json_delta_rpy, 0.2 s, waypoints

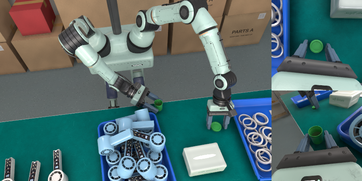R 331 160 21, 45 81 -38, 87 -49 0, 50. L 471 400 19, 33 -4 -94, -13 -99 0, 60. Camera 901 61 842, -64 0 -77, 10 99 -7

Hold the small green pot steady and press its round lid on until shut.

{"right": {"position": {"x": 0.9, "y": 0.4, "z": 0.0}, "rotation": {"roll": -0.1, "pitch": 0.0, "yaw": 0.0}, "grip": 0.36}, "left": {"position": {"x": 0.0, "y": 0.2, "z": -0.6}, "rotation": {"roll": -0.7, "pitch": -0.3, "yaw": 0.2}, "grip": 0.39}}
